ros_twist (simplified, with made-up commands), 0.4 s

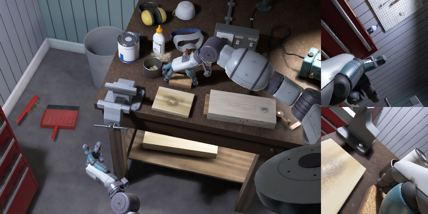R 860 -406 25, 8 -11 -99, 83 56 1, 117, tips 21 -11 153, 29 125 155, 6 128 154. L 811 85 33, 69 -72 0, -72 -69 1, 0, tips 81 -107 104, 24 -70 156, 8 -54 93. Camera 100 498 1298, 43 -45 -78, -69 -72 3

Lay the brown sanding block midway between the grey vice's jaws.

right_twist: {linear: {x: 0.000, y: 0.000, z: 0.000}, angular: {x: 0.00, y: 0.00, z: 0.00}}
right_gripper: {position: 0.104}
right_thumb: {thumb_x: 0.000, thumb_y: 0.028, thumb_z: 0.000}
right_index: {index_x: 0.000, index_y: 0.000, index_z: 0.000}
right_middle: {middle_x: 0.000, middle_y: -0.028, middle_z: 0.000}
left_twist: {linear: {x: 0.000, y: 0.000, z: 0.000}, angular: {x: 0.00, y: 0.00, z: 0.00}}
left_gripper: {position: 0.000}
left_thumb: {thumb_x: -0.001, thumb_y: 0.000, thumb_z: -0.002}
left_index: {index_x: 0.000, index_y: 0.000, index_z: 0.000}
left_middle: {middle_x: 0.000, middle_y: 0.000, middle_z: 0.000}
